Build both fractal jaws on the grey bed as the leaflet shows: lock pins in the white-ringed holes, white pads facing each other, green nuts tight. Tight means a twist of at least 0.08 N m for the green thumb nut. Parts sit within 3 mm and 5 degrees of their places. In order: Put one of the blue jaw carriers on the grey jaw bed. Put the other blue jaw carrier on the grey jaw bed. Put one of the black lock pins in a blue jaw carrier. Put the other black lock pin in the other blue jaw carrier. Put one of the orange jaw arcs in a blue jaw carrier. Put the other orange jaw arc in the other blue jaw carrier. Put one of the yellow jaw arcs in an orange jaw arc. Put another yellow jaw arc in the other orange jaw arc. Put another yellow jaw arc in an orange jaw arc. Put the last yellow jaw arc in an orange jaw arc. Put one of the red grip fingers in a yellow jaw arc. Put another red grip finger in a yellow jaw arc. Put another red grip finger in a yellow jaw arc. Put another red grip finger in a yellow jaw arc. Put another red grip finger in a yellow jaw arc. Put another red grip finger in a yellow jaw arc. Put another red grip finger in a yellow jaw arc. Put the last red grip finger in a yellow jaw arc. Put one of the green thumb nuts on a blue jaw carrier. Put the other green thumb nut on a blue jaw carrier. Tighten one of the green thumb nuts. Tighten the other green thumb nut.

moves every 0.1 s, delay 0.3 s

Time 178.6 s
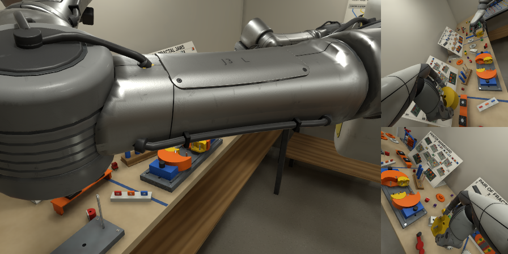C528 R529591498500600499401500517033t513515634i516580635m507548568r489547560e635551530 L441554400500600500506500400033t513485634i517420635m507451568r489453560e475523297

R463512459501513501500t498512498
R463513460501513501500t498512498
R467514464501511500500t498512498i502490498e446519469
R472515469501509500500t498511499e457513472
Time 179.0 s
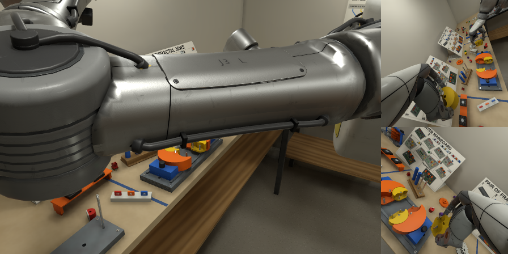C528 R513597482501600500406501534033t513515634i516580635m507548568r489547560e608568523 L440555401500600500506500400033t513485634i517420635m507452568r489453560e475522297

R481515479501507501500t497511499
R490515487500504501500t498511499
R496513494500502500500t497512499
R499510497t498512499
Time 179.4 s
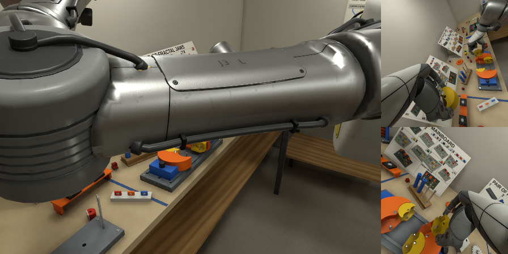C528 R499603467501600501413500549033t513515634i517580635m507548568r489547560e586577510 L440555400500600500506500400033t513485634i517420635m507451568r489453560e475522297

R500507500t498512499
R501505500500500501500t498512499
R502503500t498512499
R502502500t498512499
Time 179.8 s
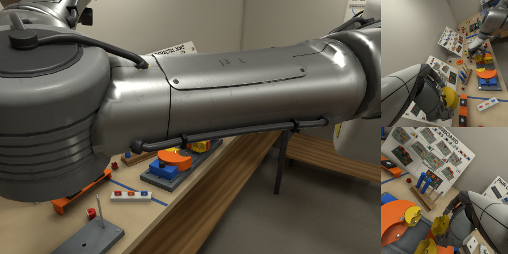C528 R495609463501600501415500553033t513515634i517580635m507548568r489547560e582580505 L440554400500600500506500400033t513485634i517420635m507452568r489453560e475522296

Rt498512498
Rt498512498
Rt498512498
Rt498511499
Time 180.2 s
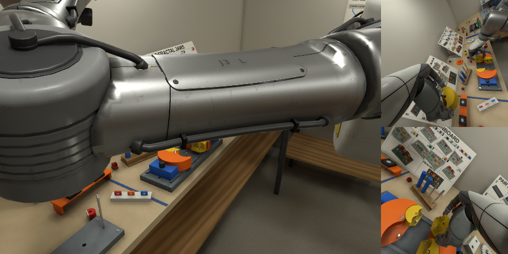C528 R495611463500600501415499553033t513515634i517580635m507548568r489547560e583581505 L440555400500600500506500400033t513485634i517420635m507451568r489453560e475522296

Rt498511499
Rt498511499
R502499501t498512499i500490499
Rt498512499
R502499501t498511499
Rt499511498i501489498
Rt498511498
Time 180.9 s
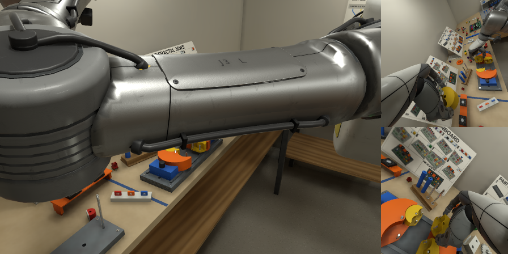C528 R495611463500600501415500553033t513515634i517580635m507548568r489547560e583581505 L440555400500600500506500400033t513485634i517420635m507451568r489453560e475522296

Rt498511498
Rt499511499
R501501500501501500500t499512499
R501502500502502499500t499512499
R502502500t499512499
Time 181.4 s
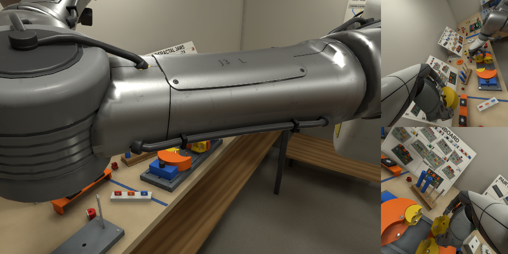C528 R496611463500600501415500553033t513515634i517580635m507548568r489547560e583581505 L440555400500600500506500400033t513485634i517420635m507451568r489453560e475522296

R502501501t499512499
Rt499512498
Rt499512498
R501499500t499511498
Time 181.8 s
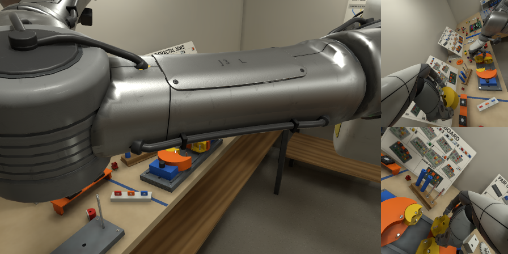C528 R496612463501600503416499555033t513515634i517580635m507548568r489547560e582582505 L440555400500600500506500400033t513485634i517420635m507451568r489453560e475522296

Rt499511499
Rt499511499
R500499500t499511499
Rt499512499
Rt499512499
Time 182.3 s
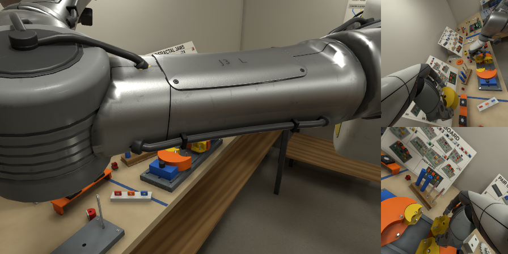C528 R496612463501600503416499555033t513515634i517580635m507548568r489547560e583582505 L440555400500600500506500400033t513485634i517420635m507452568r489453560e475522296

R501501501t499512499
R501502501t499512499
R502502500t499512499
R502502500t499512499
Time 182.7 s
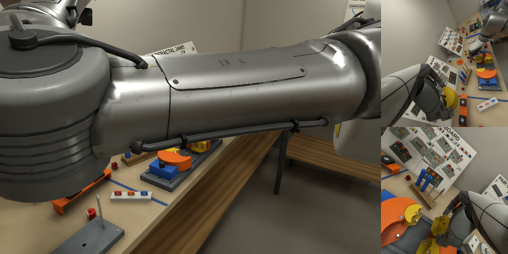C528 R495612463501600503416499554033t513515634i517580635m507548568r489547560e582582504 L440555400500600500506500400033t513485634i517420635m507451568r489453560e475522296

R501502500t499512498
R501502500t499512498
R501501500t499511498
Rt499511499
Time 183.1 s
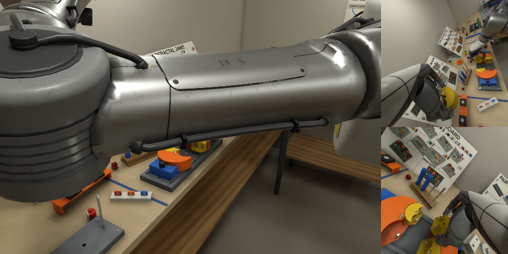C528 R495614463501600503416499555033t513515634i517580635m507548568r489547560e583582504 L440555400500600500506500400033t513485634i517420635m507452568r489453560e475522296

Rt499511499
Rt499512499
Rt499512499
R502501500t499512499
R502504500t499512499
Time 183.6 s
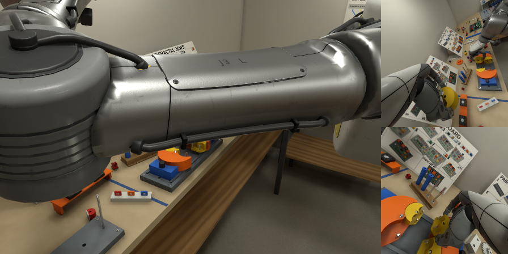C528 R495614463501600503416499555033t513515634i517580635m507548568r489547560e583583504 L440555400500600500506500400033t513485634i517420635m507452568r489453560e475522296

R502505501t499512499
R501503500t499512499
Rt499506499i500494499 L508504504500506500500
Rt500501500i500499500 L520514512500519500500
Rt500499500i500501500 L529523519500530500500
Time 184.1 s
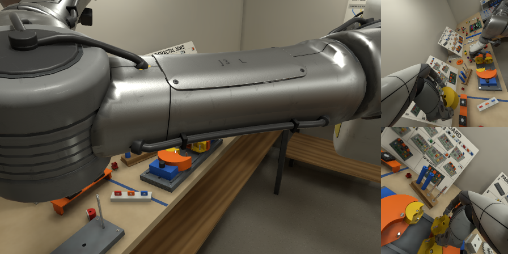C528 R495616463501600503416499554033t513515634i517580635m507548568r489547560e584583504 L440555400500600500506500400033t513485634i517420635m507451568r489453560e475522296

L533527522499535500500
Rt500499500i500501500 L535528522499536500500
Rt500499500i500501500 L536527522499535500500
R502498500t499496500i500504500 L535527522500535500500
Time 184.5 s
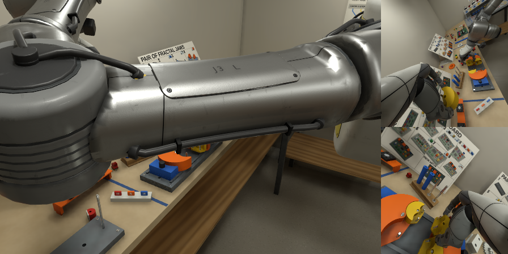C528 R495616463501600503416499555035t513514634i517581636m507548568r489547560e584583504 L447560404500600500482500402033t513485634i517420635m507452568r489453560e473527301

R502496500t499495500i500508500m500499505r500498505 L535527522500536499500t503488499i500510498
R501492501t500497500m500498508r500497507 L535527522499536499500
R501486501t500501500m500498508r500497507e495492504 L535527522499535500500e496515548
R503479501500499500500m500500507r500499505e495488507 L535527522499535501500
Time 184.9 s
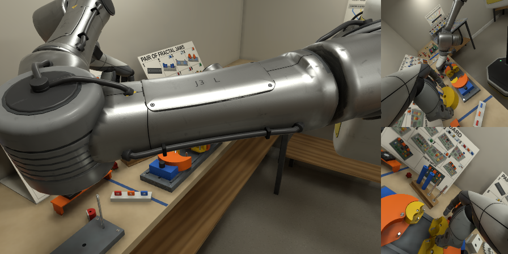C528 R495616463501600503416499555037t512512634i517583635m507548568r489547560e584583504 L461572414499600500436499423033t513485634i517420635m507451568r489453560e469536315

R506471504500498500500r500500504 L535527522500536501500
R513469511500494500500r500500503 L536527522500536500500
R524471520499489500500m500500501 L535527522499535500500
R533476528499485500500 L535527522499535501500
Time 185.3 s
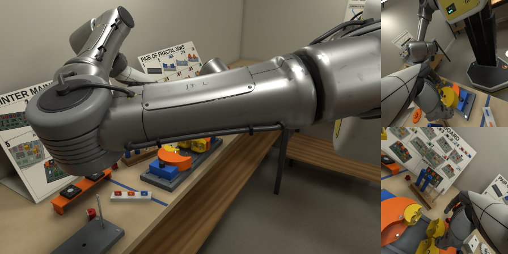C528 R496611464501600503416499554041t512511634i517590635m507546577r489544568e582581505 L475584423499600499406499466033t513485634i516420635m507451568r489453560e468543333

R537479531498483500500 L535528521500534501500e510500550
R538480532498483500500 L531527518500530501500e510494544
R537480532498483500500 L521524512500522501500e509495535
R533482528499484500500 L513521506500513500500e507499522
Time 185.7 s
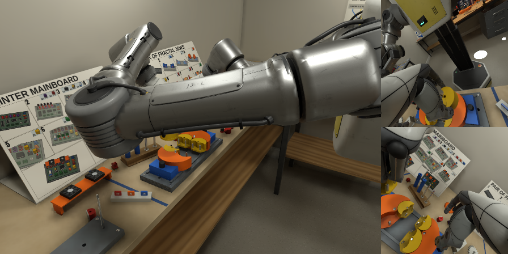C528 R504599471500600503409499542041t512511634i517590635m507547580r489544571e592574515 L489596432499600499402499517033t513485634i516420635m507451568r489453560e471550354

R526486521499487500500 L506516502501506500500e504501511
R517491514499492499500 L502511500501503500500
R508495506 L500508499
L500505499
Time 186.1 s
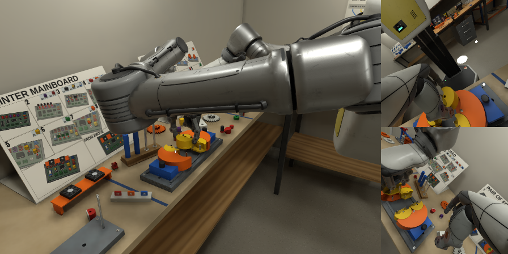C528 R519592484499600501402499518041t512511634i517590635m507547580r489544571e617561527 L499607438498600499413499549033t513485634i516420635m507451568r489453560e474548368

R500499499500500500500 L501503499
hold
L501500498
hold
